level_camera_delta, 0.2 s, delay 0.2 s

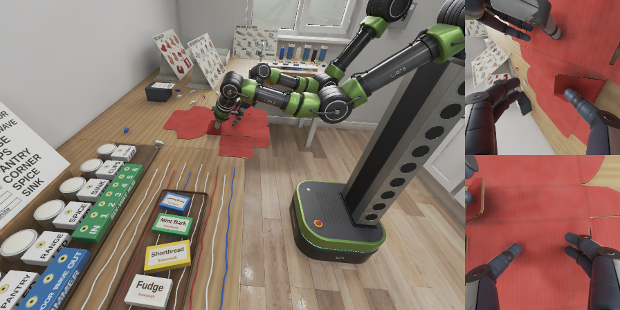R 30 482 911, -45 89 10, 6 -9 99, 69, tips 0 -43 146, 12 43 147, -12 43 147. L -48 431 835, -20 57 80, -17 78 -60, 70, tips 0 44 145, 12 -43 147, -12 -43 147. Base. Camera 506, 2 62 79, 100 -4 0

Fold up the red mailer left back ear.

R500514502504501499504t500497501i500500499m500500499 L499517516498500499499t500499500i500500500m500500500 B500500500
